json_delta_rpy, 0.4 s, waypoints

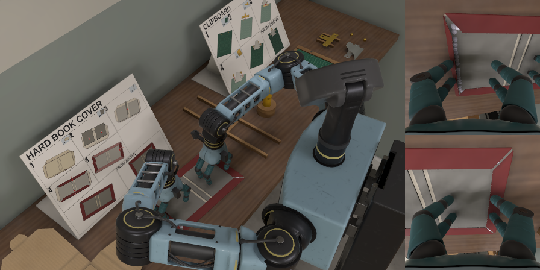R 393 -128 18, 0 -1 -100, -25 -97 1, 62, tips 19 -40 131, 19 39 131, -19 40 131, -19 -40 131. L 439 52 30, -3 -12 -99, -25 -96 12, 65, tips 19 40 131, 19 -41 131, -19 -41 131, -19 40 131. Base. Camera -27 714 1205, 32 -59 -74, -88 -48 0

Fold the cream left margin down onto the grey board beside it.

{"right": {"position": {"x": -0.2, "y": -0.3, "z": -4.4}, "rotation": {"roll": 0.5, "pitch": -0.4, "yaw": 0.0}, "grip": 0.54, "thumb": {"thumb_x": 0.0, "thumb_y": -0.4, "thumb_z": 0.7}, "index": {"index_x": 0.0, "index_y": -1.0, "index_z": 0.0}, "middle": {"middle_x": 0.0, "middle_y": -6.4, "middle_z": 0.4}, "ring": {"ring_x": 0.0, "ring_y": -1.9, "ring_z": 0.1}}, "left": {"position": {"x": -4.8, "y": -16.3, "z": -12.0}, "rotation": {"roll": -0.1, "pitch": -0.2, "yaw": 0.3}, "grip": 0.57, "thumb": {"thumb_x": 0.0, "thumb_y": -0.2, "thumb_z": 0.0}, "index": {"index_x": 0.0, "index_y": 2.1, "index_z": 0.0}, "middle": {"middle_x": 0.0, "middle_y": 2.0, "middle_z": 0.0}, "ring": {"ring_x": 0.0, "ring_y": 0.5, "ring_z": 0.0}}, "base": {"forward": 0.1, "left": 0.0, "turn_left": 0.0}}
